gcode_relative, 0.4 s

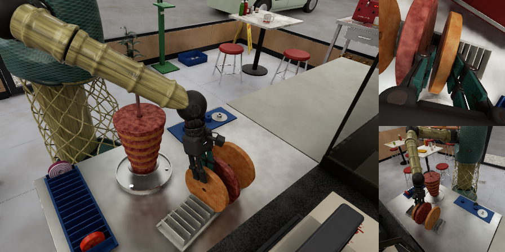R 932 -361 158, 28 -9 -96, -30 -96 0, 29. Camera 1090 -872 744, -31 73 -60, 90 42 5

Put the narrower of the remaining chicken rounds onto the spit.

G91 G1 X-0.3 Y0.2 Z-1.2
